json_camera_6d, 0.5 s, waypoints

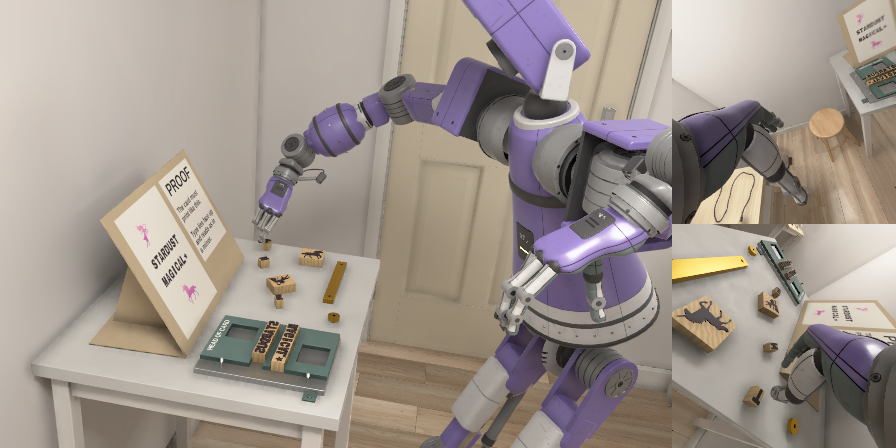R -177 24 1622, -43 81 41, -13 39 -91, 20, tips 15 22 125, 15 72 125, 6 43 74, -10 40 66. L 251 104 765, -8 91 40, 99 1 17, 96, tips 15 12 123, 21 -106 124, 4 -106 125, -13 -107 122. Base. Camera 747, 8 -91 -40
{"right": {"position": [-0.177, 0.024, 1.622], "rotation": [0.895, 0.441, 0.061, -0.130, 0.391, -0.911], "gripper": 0.020, "thumb": [0.015, 0.022, 0.125], "index": [0.015, 0.072, 0.125], "middle": [0.006, 0.043, 0.074], "ring": [-0.010, 0.040, 0.066]}, "left": {"position": [0.251, 0.104, 0.765], "rotation": [-0.149, -0.409, 0.900, 0.986, 0.012, 0.169], "gripper": 0.096, "thumb": [0.015, 0.012, 0.123], "index": [0.021, -0.106, 0.124], "middle": [0.004, -0.106, 0.125], "ring": [-0.013, -0.107, 0.122]}, "base": [0.000, 0.000, 0.000]}

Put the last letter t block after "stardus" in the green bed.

{"right": {"position": [-0.171, 0.015, 1.652], "rotation": [0.877, 0.480, 0.017, -0.193, 0.384, -0.903], "gripper": 0.020, "thumb": [0.015, 0.023, 0.125], "index": [0.015, 0.071, 0.125], "middle": [0.006, 0.044, 0.074], "ring": [-0.010, 0.040, 0.065]}, "left": {"position": [0.251, 0.104, 0.765], "rotation": [-0.149, -0.408, 0.901, 0.986, 0.011, 0.168], "gripper": 0.096, "thumb": [0.015, 0.012, 0.123], "index": [0.021, -0.106, 0.124], "middle": [0.004, -0.106, 0.125], "ring": [-0.013, -0.107, 0.122]}, "base": [0.000, 0.000, 0.000]}
